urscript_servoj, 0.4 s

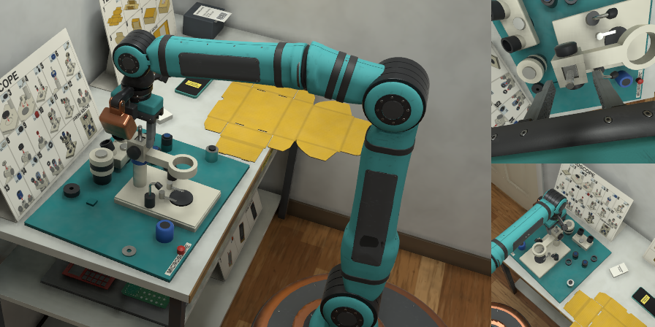R joints 6 -2 102 0 80 -84, 634 -62 181, 0 0 -100, -98 22 0, 58. Camera 249 1182 1158, 8 -78 -62, -98 -18 10
servoj([0.1083, -0.0319, 1.7731, 0.0013, 1.3997, -1.4594])
rq_move(121)

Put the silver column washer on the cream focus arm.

servoj([-0.0462, -0.0416, 1.7929, -0.0002, 1.3895, -1.3048])
rq_move(154)
